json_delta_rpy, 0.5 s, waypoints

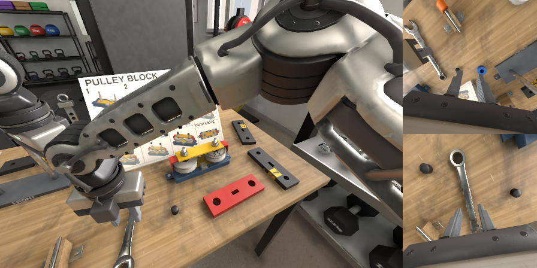R 287 167 34, 0 0 -100, 18 -98 0, 35. L 348 299 123, 0 0 -100, 42 91 0, 32. Base. Head 0 36. Camera 128 0 379, 81 0 -58, -1 -100 0

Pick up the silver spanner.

{"right": {"position": {"x": 0.2, "y": -0.1, "z": -22.0}, "rotation": {"roll": 0.0, "pitch": -0.1, "yaw": 0.0}}, "left": {"position": {"x": -0.1, "y": -0.2, "z": -0.2}}, "base": {"forward": -0.2, "left": 0.0, "turn_left": 0.0}, "head": {"pan": 0.1, "tilt": -0.1}}
